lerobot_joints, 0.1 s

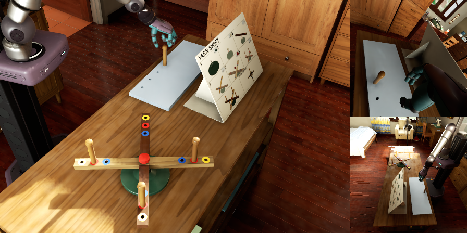R joints -29 30 1 104 5 9 -7, 520 290 185, 0 0 -100, 84 54 0, 39, tips 15 20 124, 24 73 125, 6 74 125, -10 40 66, -21 39 59. Torso joints 697. Camera 929 -912 979, -20 69 -69, 96 29 2
{"j1.pos": -29.0, "j2.pos": 30.1, "j3.pos": 1.4, "j4.pos": 103.5, "j5.pos": 4.9, "j6.pos": 9.4, "j7.pos": -7.4, "grip.pos": 40, "thumb_x.pos": 14.8, "thumb_y.pos": 19.9, "thumb_z.pos": 124.4, "index_x.pos": 23.5, "index_y.pos": 73.3, "index_z.pos": 125.5, "middle_x.pos": 6.5, "middle_y.pos": 73.7, "middle_z.pos": 125.0, "ring_x.pos": -10.2, "ring_y.pos": 40.4, "ring_z.pos": 65.9, "little_x.pos": -21.3, "little_y.pos": 39.4, "little_z.pos": 59.1, "t1.pos": 696.7}

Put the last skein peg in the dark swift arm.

{"j1.pos": -35.3, "j2.pos": 34.5, "j3.pos": 1.3, "j4.pos": 99.0, "j5.pos": 3.9, "j6.pos": 9.6, "j7.pos": -6.3, "grip.pos": 40, "thumb_x.pos": 14.9, "thumb_y.pos": 20.0, "thumb_z.pos": 124.4, "index_x.pos": 24.2, "index_y.pos": 74.0, "index_z.pos": 125.3, "middle_x.pos": 6.5, "middle_y.pos": 73.7, "middle_z.pos": 125.0, "ring_x.pos": -10.3, "ring_y.pos": 40.4, "ring_z.pos": 65.4, "little_x.pos": -20.9, "little_y.pos": 39.4, "little_z.pos": 59.2, "t1.pos": 696.7}
